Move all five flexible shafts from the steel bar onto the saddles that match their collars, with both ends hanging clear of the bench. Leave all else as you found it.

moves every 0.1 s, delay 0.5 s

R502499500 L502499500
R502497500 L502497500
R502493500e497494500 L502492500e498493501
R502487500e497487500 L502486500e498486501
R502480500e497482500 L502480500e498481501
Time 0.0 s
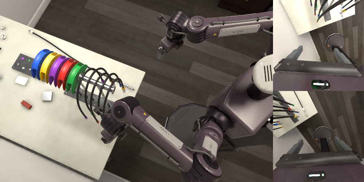C573 R545733369500600500572500569110e632664364 L489739278500600500572500569110e556672243

R503475500e497481498 L502475499e498478503
R503474500e498480498 L502473500e499477504
R502476499e497481498 L502475500e498478504
R502478500e497481499 L502478500e498480502
R501480500e497481500 L502480500e497480501
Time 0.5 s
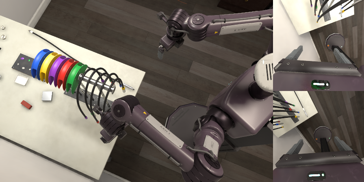C573 R545728369500600500572500569110e632661364 L489735278500600500572500569110e556669243

R501480500e497481500 L502480500e497480501
R502480500e497481500 L502480500e497480501
R503479500e497481500 L502479500e498480501
R503479500e497481500 L502479500e498480501
R502480500e497481500 L502479500e498480502
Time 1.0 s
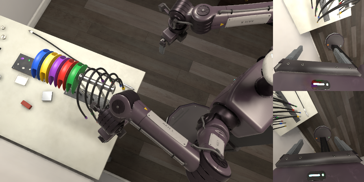C573 R545715369500600500572500569110e632650364 L489722278500600500572500569110e557656244

R502480500e497481500 L502479500e498480502
R502482500e496481501 L502482500e497481500
R502487500e496484502 L502487500e496485498
hold
hold
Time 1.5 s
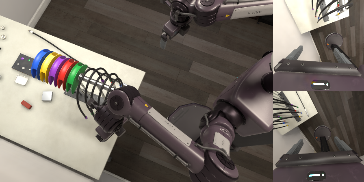C573 R545704369500600500572500569110e632638364 L489711278500600500572500569110e557645244

hold
R502498500
hold
hold
B501498503
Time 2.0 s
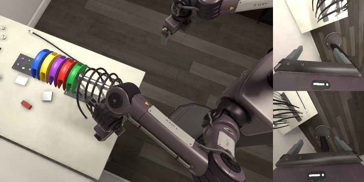C573 R545698369500600500572500569110e632629364 L489704278500600500572500569110e556637243

B503495510
B505491518
B507487525
B510483531
B512479538
B514476545
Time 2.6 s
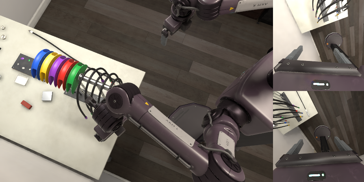C573 R544698369500600500572500569110e632629365 L489704277500600500572500570110e557637243

B516473551
B518470557
B520467562
B522465567
B523463571
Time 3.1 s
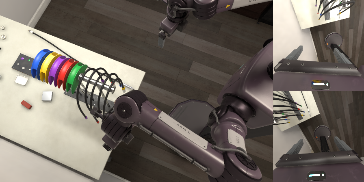C573 R540698368500600500563500578110e629629373 L497704271500600500563500578110e566637244

B524462574
B525460577
B526459579
B526458581
B527458582
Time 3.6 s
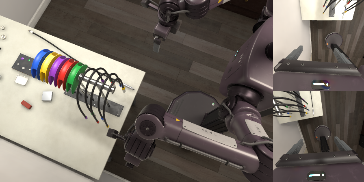C573 R532697364500600500543500590110e617629389 L513704259500600500543500590110e586637249

B527458582
B527458581
B526458581
B526459579
B525461576
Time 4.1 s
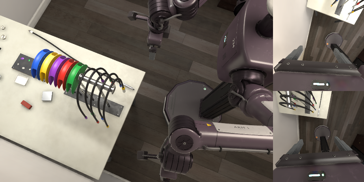C573 R524697357500600500514500599110e598629406 L537704251501600500514500599110e609637263

B524463572
B522464569
B520466565
B519469560
B517472554
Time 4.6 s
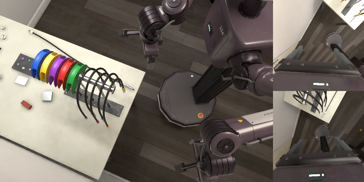C573 R518697347500600500483500599110e573629416 L563704250500600500483500598110e628637284

B515474548
B513478542
B511481536
B509485528
B506489521
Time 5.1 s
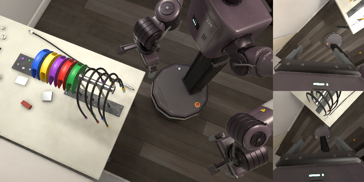C573 R515697338500600500459500591110e551629419 L583704255500600500459500591110e638637305

B504493514
B502496507
hold
hold
hold
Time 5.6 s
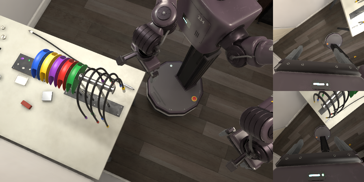C573 R515698333500600500447500585110e538629417 L593704260501600500446500584110e641637318

hold
hold
hold
R501500502500501500500
R503502501499503499500
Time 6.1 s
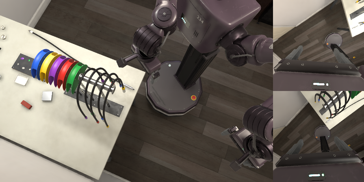C573 R515697332500600500445500584110e536629417 L595704261500600500445500583110e641637321

R504504500499504498500
R504505500499506497500
R504506499498508496500
R505508499498510495500
R507509499498511495500
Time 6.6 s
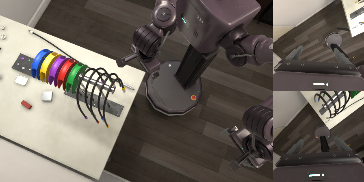C573 R515698332500600500446500584110e536629417 L595704261501600500445500583110e641637321

R509509498498512494500e484505501
R510510497498515492500e482505502
R511509497497517491500
R511509497498518491500
R511509497499519490500
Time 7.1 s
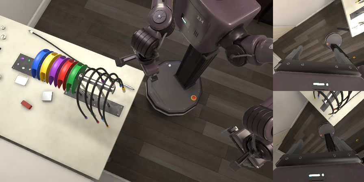C573 R518702330507600497459506591110e529631417 L595704261501600500445500583110e641637321

R512508496499521488500e474513504
R512506496499523487500e474514506
R513504497500525486500e472517506
R512502497501526484500e471519507
R510500496501527483500
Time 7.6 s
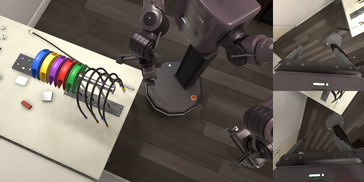C573 R523707328521597489491513599110e518634420 L595704261500600500445500583110e642637321

R508498496502528482500
R506495496504530480500
R503494497505531479500
R500492497505531478500e476527514
R497491498506531476500e478528515
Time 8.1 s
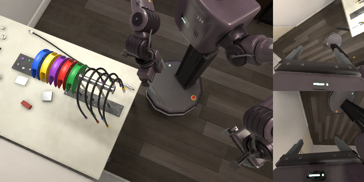C573 R530710324538589476540508591110e503642424 L595704261500600500445500583110e641637321

R493490499507532475500
R489489500508532473500
R485489501508532472500
R480490502508532471500
R476490504509532470500
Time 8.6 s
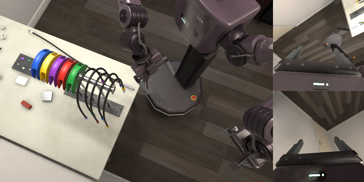C573 R531707321551574456581476554110e488656431 L595704261501600500445500583110e641637321

R473491506509531469500
R471493508508531469500e493534522
R468495510507530469500
R466497512507529468500
R464499514506529469500
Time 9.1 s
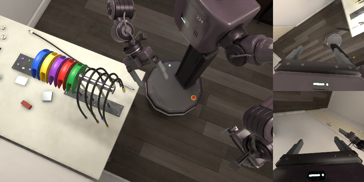C573 R522702321551555434570429495110e477673442 L595704261500600500445500583110e641637321

R464501516505528469500e503524525
R464502518504527469500e504524524
R464504520504526470500e506520523
R465505521503525472500e507517522
R467505522501524474500e508513521
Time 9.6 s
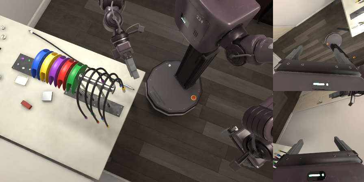C573 R504699325535540415504409459110e474690456 L595704261500600500445500583110e641637321

R469506523500523475500e509511521
R471506523499522476500e509509519
R474506523499521478500e509508519
R476506523498519480500e510506518
R478506522498518482500e509504516
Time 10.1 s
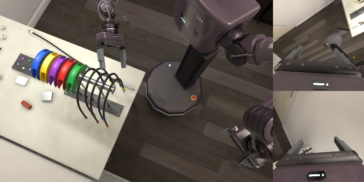C573 R484702335510533406436430468110e477701470 L595704261501600500445500583110e641637321

R481507521498516483500e508503514
R483505520497515485500e508503513
R485504519497514488500e508502512
R488504517497512489500e507501510
R490503515498510491500e505501508
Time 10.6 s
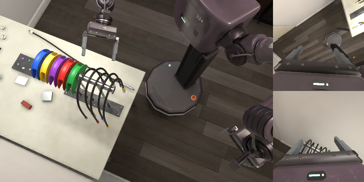C573 R469705347486533407406465502110e483706482 L595704261501600500445500583110e642637321

R492502512498508493500
R494502510498507494500
R495502508499506495500
R497501506499504497500
hold
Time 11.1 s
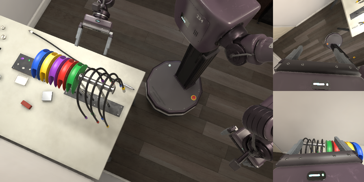C573 R460708357470534411405491529110e488707490 L595704261501600500445500583110e642636321

hold
hold
hold
R501499502
R502498502
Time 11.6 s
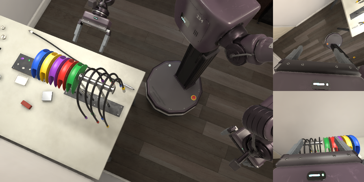C573 R456709361464534413408500539110e490706493 L595704261501600500445500583110e642637321

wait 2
R499507497500500500460
R497515492500500500460
R493526485500500500460
R491534479
R491534478499500500460
R493530482499500500460
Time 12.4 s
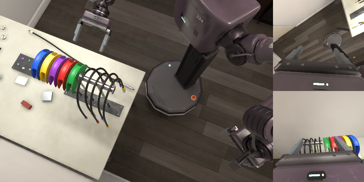C573 R457709361464534413408500539110e490706493 L595704261501600500445500583110e642637321

R495521489500500500460
R498512494500500500463
R500504498
hold
hold
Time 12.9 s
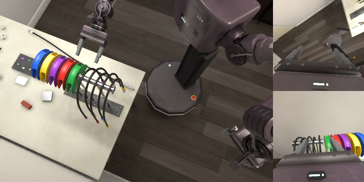C573 R453724351464534413408500538071e487714486 L594704261501600500445500583110e641637321

R500500501
hold
hold
R499506497
R497514493500499500500
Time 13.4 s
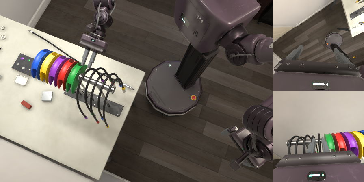C573 R451730347464534413408500538020e486718483 L595704261501600500445500583110e642637321

R497518493
R497517496
R499512498
R501507501
R501502502
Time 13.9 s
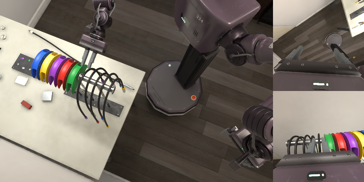C573 R450732347464534413408500538020e486719482 L595704261501600500445500583110e642637321

hold
hold
R500499501500499500480
hold
hold
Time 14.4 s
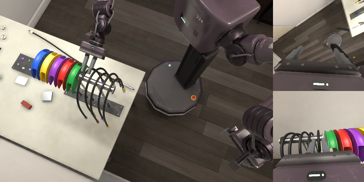C573 R449740344465535413407500538020e486722480 L595704261501600500445500583110e642637321

hold
hold
hold
hold
hold
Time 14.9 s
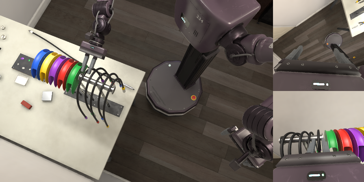C573 R449740344466535413407500537015e486722480 L595704261501600500445500583110e642637321

hold
R501489503
R500477505
R495469507
R492469508
R488474510
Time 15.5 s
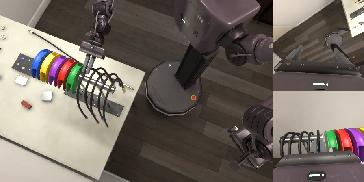C573 R449740344466535413407500537008e486722480 L595704261501600500445500583110e642637321

R484480511
R480488513501500500500e498491502
R478493514503501499500e496490498
R477497513503501498500
R476499512504500498500
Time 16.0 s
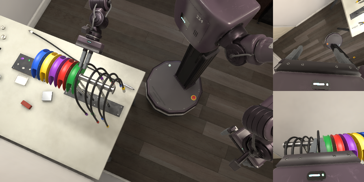C573 R447729346466535413407500537008e485718480 L595704261501600500445500583110e642637321

R476500512504500499500
R478502511504500499500
R480506510504500499500
R481510509504500498500
R483514507504500498500
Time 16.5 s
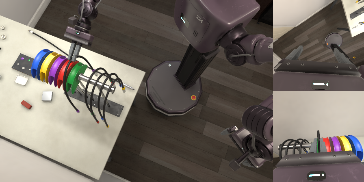C573 R435724352466539414407501537008e484714481 L595704261501600500445500583110e641637321

R486517505504500499500
R490519502505501499500
R495517500504501498500
R498511499502500499500
R499506499501500500512
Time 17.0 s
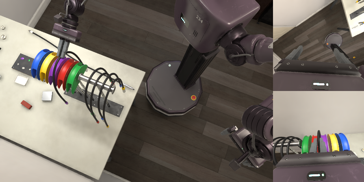C573 R423727357468547418407500537008e482712478 L595704261501600500445500583110e642637321

R500502500
R501500501500500500500
hold
hold
hold
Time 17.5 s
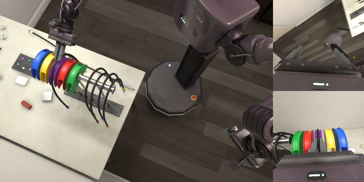C573 R417736358469554422407500537008e480713474 L594704261501600500445500583110e642637321

hold
hold
hold
hold
hold
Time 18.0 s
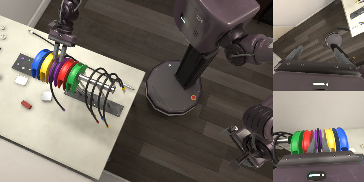C573 R417737357469554422407500537020e480713473 L595704261501600500445500583110e642637321

hold
hold
hold
hold
hold
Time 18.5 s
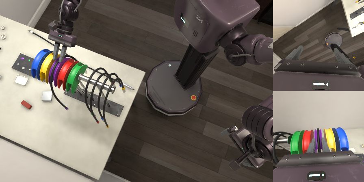C573 R417737357469554422407500537020e480713473 L595704261501600500445500583110e641637321

R502491499
R505483497
R518481491498500501500
R532484485495500502500
R541490483494500502500e504504508
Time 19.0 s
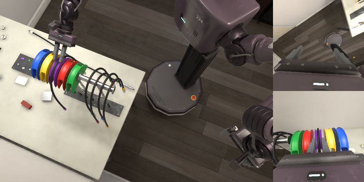C573 R417737357469554422407500537020e480713473 L595704261501600500445500583110e641637321

R545495483495500502500
R547499483495500503500
R547499483494500503500
R542500485494500502500
R536499487494499502500
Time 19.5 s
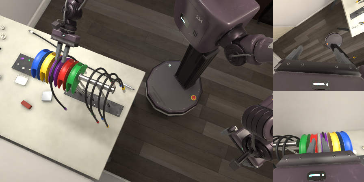C573 R424730353468551420407500537020e480713473 L594704261501600500445500583110e641637321

R526499491494499502500
R516499495495500502500
R508501499497500501500
R504502501
hold
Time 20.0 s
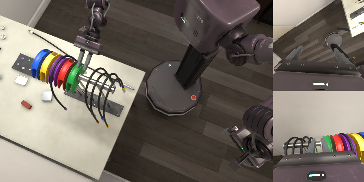C573 R449729343466541416407500538020e482717476 L595704261501600500445500583110e641637321

hold
R500500501
hold
hold
hold
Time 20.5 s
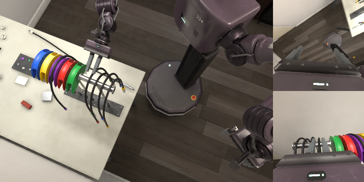C573 R457730340465534413407500537020e483721476 L595704261501600500445500583110e641637321

R500506499
R499512497
R499515498
R499515499
R500511500
R501506501
hold
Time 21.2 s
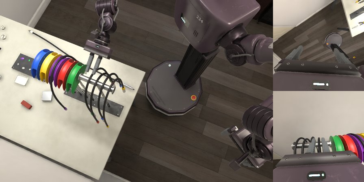C573 R457731340465534413407500537020e483721476 L595704261501600500445500583110e641637321

hold
R500499502500500501480
hold
hold
hold
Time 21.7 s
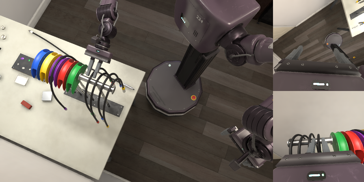C573 R456738338465534413407500537020e484724475 L595704261501600500445500583110e641637321

hold
hold
hold
hold
hold
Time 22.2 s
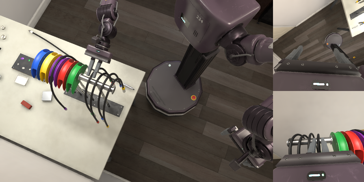C573 R456738338465534413407500537010e484724475 L595704261501600500445500583110e641637321

hold
hold
R500499502
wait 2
R499488502e496493498
R498477501
